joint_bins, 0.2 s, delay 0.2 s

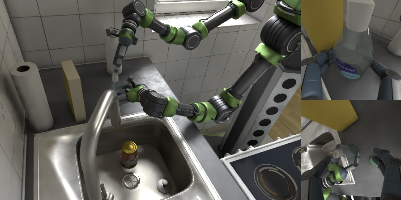R joints -28 56 67 48 -80 117, 697 230 1168, 26 38 -89, 13 -92 -36, 102, tips 0 -58 147, 12 61 147, -12 61 146. L joints 24 20 96 74 -93 41, 704 283 1058, 87 -31 -37, -33 -94 1, 65, tips 0 41 145, 12 -41 147, -12 -42 147. Torso joints 621. Camera 567 1010 1675, -2 -75 -66, -100 -4 8

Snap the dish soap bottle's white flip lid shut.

128 117 160 128 114 143 213 128 125 127 128 128 128 128 128 128 129 129 129 128 127 130 103 128 128 128 128 128 128 128 128 128 128
